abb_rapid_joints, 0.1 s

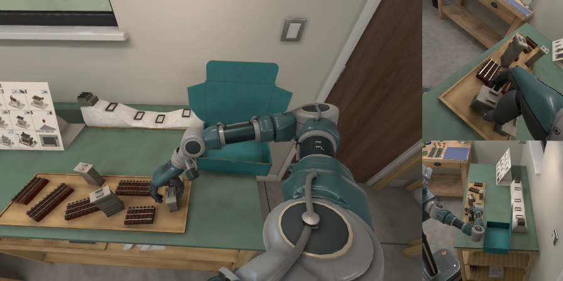R joints 60 69 -80 120 92 -45 -14, 399 -129 66, -17 10 -98, 51 86 0, 47, tips 15 15 124, 23 77 125, 6 77 125, -10 41 66, -21 40 59. Torso joints 723. Base. Head -42 46. Camera 112 -59 606, 52 -46 -72, -67 -74 0
MoveAbsJ [60.3,69.5,-80.0,120.3,91.8,-45.4,-13.9], vmax, fine, tool0;
g_MoveTo 46.5;
Set_thumb [15.2,15.4,124.4];
Set_index [23.4,76.8,125.3];
Set_middle [6.3,77.0,125.1];
Set_ring [-9.7,40.6,65.6];
Set_little [-21.0,39.6,59.4];
Set_torso [723.2];
Set_base [0.0,0.0,0.0];
Set_head [-42.0,45.9];

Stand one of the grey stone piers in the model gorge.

MoveAbsJ [59.2,69.1,-80.5,119.7,90.8,-44.2,-14.3], vmax, fine, tool0;
g_MoveTo 38.4;
Set_thumb [15.2,19.4,124.4];
Set_index [23.4,71.8,125.3];
Set_middle [6.3,72.0,125.1];
Set_little [-20.8,39.6,59.6];
Set_base [-0.1,0.0,0.0];
